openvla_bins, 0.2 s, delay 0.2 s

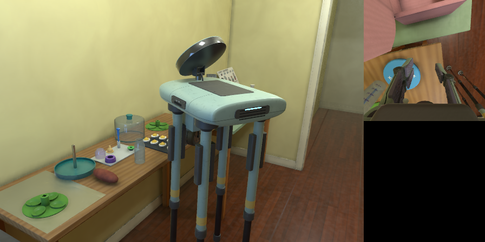R 203 -71 2237, -3 94 33, 74 24 -63, 52. Base. Camera 755, 3 -94 -33

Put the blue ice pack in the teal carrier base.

97 123 127 128 137 131 110 128 128 128
